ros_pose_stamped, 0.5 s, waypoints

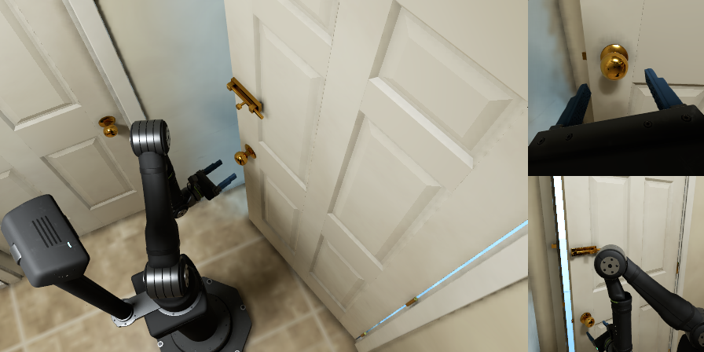R 338 325 877, 97 25 0, 24 -92 30, 84. Camera 162 -429 2425, 17 39 -90, 91 -42 -1
pose: {position: {x: 0.3382, y: 0.3246, z: 0.8769}, orientation: {x: 0.680, y: 0.193, z: 0.707, w: 0.018}}
gripper: {position: 0.0840}

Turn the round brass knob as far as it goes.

pose: {position: {x: 0.3909, y: 0.3413, z: 0.8766}, orientation: {x: 0.680, y: 0.197, z: 0.706, w: 0.015}}
